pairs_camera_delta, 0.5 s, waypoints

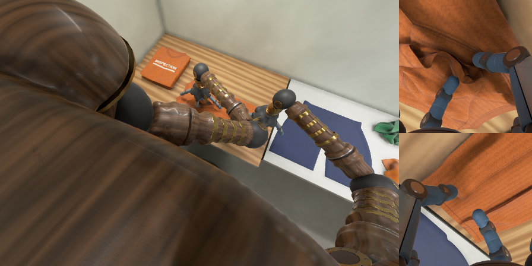R 343 -42 808, 0 34 94, 37 -87 31, 40, tips 0 -30 179, 145 0 158, 0 30 179, -146 0 157. L 8 -221 951, 0 34 94, -37 87 -32, 38, tips 0 29 179, 146 0 158, 0 -29 179, -146 0 157. Base. Head 38 70. Camera 1657, 0 -33 -94

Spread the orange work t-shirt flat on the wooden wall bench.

R: grip=+1 thumb thumb_x=+0 thumb_y=+0 thumb_z=+0 index index_x=+1 index_y=+0 index_z=-1 middle middle_x=+0 middle_y=+0 middle_z=+0 ring ring_x=+0 ring_y=+0 ring_z=+0 | L: position x=+0 y=+0 z=+0 grip=-13 thumb thumb_x=+0 thumb_y=-7 thumb_z=+0 index index_x=+0 index_y=+0 index_z=+0 middle middle_x=+0 middle_y=+7 middle_z=+0 ring ring_x=+0 ring_y=+0 ring_z=+0 | base forward=+0 left=+0 turn_left=+0.0
